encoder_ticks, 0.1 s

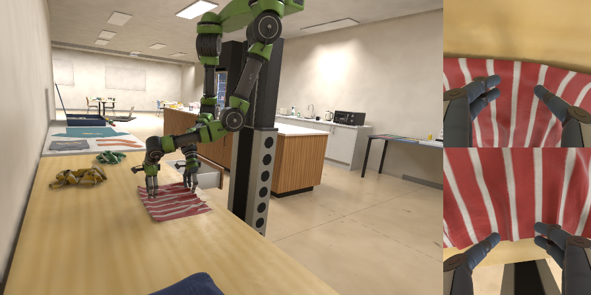R joints -41 -18 92 35 -50 117, 266 3 851, 0 -3 -100, -6 -100 2, 50, tips 0 -34 145, 12 33 147, -12 33 147. L joints -23 10 63 41 -65 94, 464 -6 853, 1 2 -100, -6 -100 -2, 50, tips 0 34 146, 12 -33 147, -12 -33 147. Torso joints 835. Base. Camera 784 1033 1309, -54 -81 -21, -84 54 7
1576,1846,3090,2447,1477,3384,50,0,-34,145,12,33,147,-12,33,147,1790,2158,2770,2512,1314,3118,50,0,34,146,12,-33,147,-12,-33,147,835,0,0,2048

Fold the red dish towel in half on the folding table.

1577,1848,3083,2449,1481,3379,50,0,-34,145,12,33,147,-12,33,147,1790,2161,2761,2514,1319,3113,50,0,34,146,12,-32,147,-12,-33,147,835,0,0,2048
